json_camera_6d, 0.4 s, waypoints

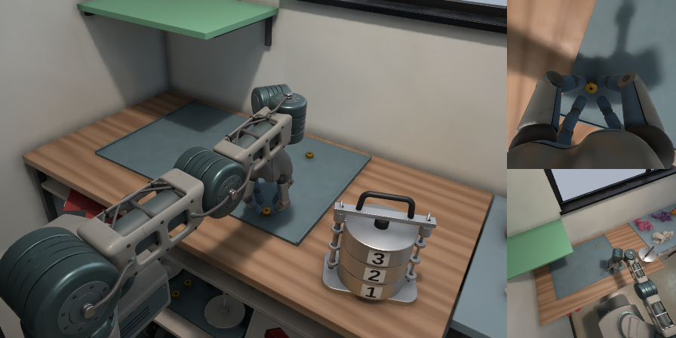R 32 82 1017, -2 83 55, 81 -31 50, 35, tips 0 -27 158, 27 0 158, 0 27 158, -27 0 158. Base. Camera 667, 2 -84 -55
{"arm": {"position": [0.032, 0.082, 1.017], "rotation": [-0.587, -0.455, 0.670, 0.810, -0.309, 0.499], "gripper": 0.035, "thumb": [0.000, -0.027, 0.158], "index": [0.027, 0.000, 0.158], "middle": [0.000, 0.027, 0.158], "ring": [-0.027, 0.000, 0.158]}, "base": [0.000, 0.000, 0.000]}

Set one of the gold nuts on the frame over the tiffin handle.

{"arm": {"position": [0.032, 0.094, 1.025], "rotation": [-0.587, -0.455, 0.670, 0.810, -0.309, 0.499], "gripper": 0.037, "thumb": [0.000, -0.028, 0.158], "index": [0.027, 0.000, 0.158], "middle": [0.000, 0.028, 0.157], "ring": [-0.028, 0.000, 0.158]}, "base": [0.000, 0.000, 0.001]}
